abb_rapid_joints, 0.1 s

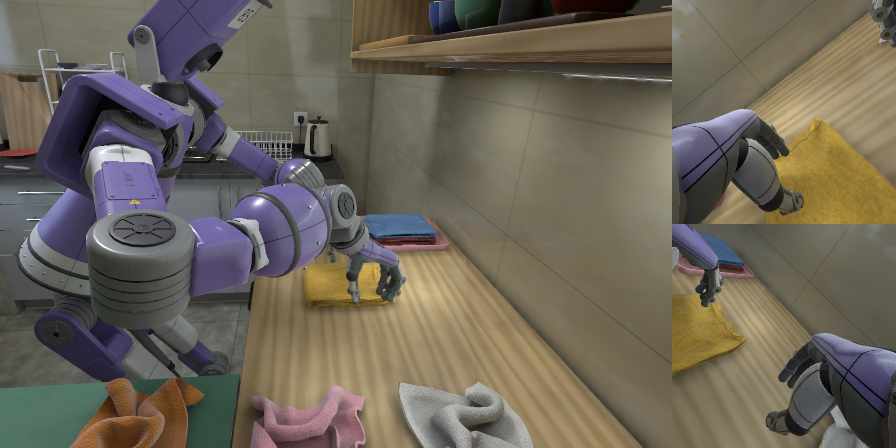R joints 85 70 -68 123 58 -57 34, 475 -216 123, 0 0 -100, 92 40 0, 41, tips 15 19 124, 21 75 125, 4 75 126, -12 76 121. L joints 74 25 -68 120 20 -99 70, 461 8 85, 1 0 -100, -100 4 -1, 51, tips 15 -14 125, 21 -78 126, 4 -84 126, -13 -82 122. Torso joints 427. Base. Camera 333 -838 528, 11 92 -38, 99 -10 4
T_ROB_R: MoveAbsJ [84.6,70.5,-68.0,123.3,57.7,-56.5,33.6], vmax, fine, tool0;
T_ROB_R: g_MoveTo 41.3;
T_ROB_R: Set_thumb [15.3,18.5,124.4];
T_ROB_R: Set_index [20.9,74.9,125.3];
T_ROB_R: Set_middle [3.9,74.8,125.5];
T_ROB_R: Set_ring [-12.3,75.6,121.4];
T_ROB_L: MoveAbsJ [74.3,24.7,-67.6,119.8,19.9,-98.9,70.4], vmax, fine, tool0;
T_ROB_L: g_MoveTo 51.5;
T_ROB_L: Set_thumb [15.1,-14.4,124.9];
T_ROB_L: Set_index [21.2,-78.1,125.7];
T_ROB_L: Set_middle [4.1,-83.7,125.9];
T_ROB_L: Set_ring [-12.5,-81.7,121.7];
Set_torso [426.7];
Set_base [0.0,0.0,0.0];

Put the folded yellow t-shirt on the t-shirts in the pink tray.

T_ROB_R: MoveAbsJ [85.0,63.0,-67.9,124.2,51.8,-63.2,41.4], vmax, fine, tool0;
T_ROB_R: g_MoveTo 41.5;
T_ROB_R: Set_thumb [15.4,18.2,124.4];
T_ROB_R: Set_index [20.9,75.0,125.3];
T_ROB_R: Set_ring [-12.3,75.7,121.3];
T_ROB_L: MoveAbsJ [75.3,31.3,-63.5,121.3,25.5,-94.1,64.4], vmax, fine, tool0;
T_ROB_L: g_MoveTo 44.8;
T_ROB_L: Set_thumb [15.1,-15.4,124.9];
T_ROB_L: Set_index [21.2,-75.1,125.7];
T_ROB_L: Set_middle [4.1,-77.7,125.9];
T_ROB_L: Set_ring [-12.5,-76.7,121.7];
Set_base [-0.1,0.0,0.0];
